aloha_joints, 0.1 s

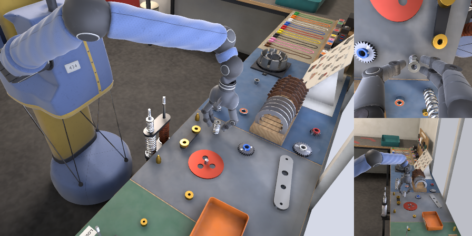R joints 125 3 -125 81 -65 40 -13, 834 78 53, -3 -3 -100, -100 3 3, 34, tips 0 -29 176, 15 27 178, -15 27 178. Torso joints 459. Base. Camera 1088 -664 782, -38 63 -68, 84 54 3
[2.182, 0.047, -2.181, 1.413, -1.142, 0.703, -0.231, 0.22, 0.000, -0.029, 0.176, 0.015, 0.027, 0.178, -0.015, 0.027, 0.178, 0.459, 0.000, 0.000, 0.000]

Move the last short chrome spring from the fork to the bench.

[2.224, 0.046, -2.175, 1.398, -1.176, 0.748, -0.261, 0.23, 0.000, -0.029, 0.176, 0.015, 0.027, 0.178, -0.015, 0.028, 0.178, 0.459, 0.000, 0.000, 0.000]
